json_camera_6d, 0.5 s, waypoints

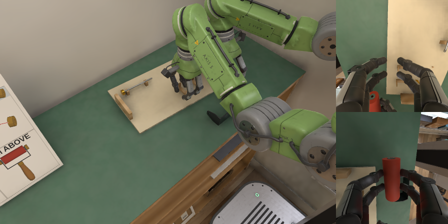R 208 -110 889, 23 78 58, 62 34 -71, 31, tips 18 -24 146, 18 23 146, -18 24 146, -18 -23 146. L 55 -72 854, 0 61 79, -60 -63 49, 22, tips 18 19 146, 18 -19 146, -18 -19 147, -18 19 146. Base. Camera 712, 1 -60 -80
{"right": {"position": [0.208, -0.110, 0.889], "rotation": [0.752, -0.517, 0.408, 0.619, 0.342, -0.707], "gripper": 0.031, "thumb": [0.018, -0.024, 0.146], "index": [0.018, 0.023, 0.146], "middle": [-0.018, 0.024, 0.146], "ring": [-0.018, -0.023, 0.146]}, "left": {"position": [0.055, -0.072, 0.854], "rotation": [-0.799, 0.474, -0.370, -0.601, -0.634, 0.487], "gripper": 0.022, "thumb": [0.018, 0.019, 0.146], "index": [0.018, -0.019, 0.146], "middle": [-0.018, -0.019, 0.147], "ring": [-0.018, 0.019, 0.146]}, "base": [0.000, 0.000, 0.000]}

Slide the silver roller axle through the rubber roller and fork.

{"right": {"position": [0.177, -0.059, 0.849], "rotation": [0.753, -0.517, 0.408, 0.619, 0.342, -0.707], "gripper": 0.017, "thumb": [0.018, -0.004, 0.138], "index": [0.018, -0.005, 0.134], "middle": [-0.018, -0.005, 0.134], "ring": [-0.018, 0.005, 0.135]}, "left": {"position": [-0.060, -0.103, 0.877], "rotation": [-0.782, 0.487, -0.389, -0.623, -0.629, 0.465], "gripper": 0.022, "thumb": [0.018, 0.018, 0.146], "index": [0.018, -0.018, 0.146], "middle": [-0.018, -0.018, 0.146], "ring": [-0.018, 0.020, 0.146]}, "base": [0.000, 0.000, 0.000]}
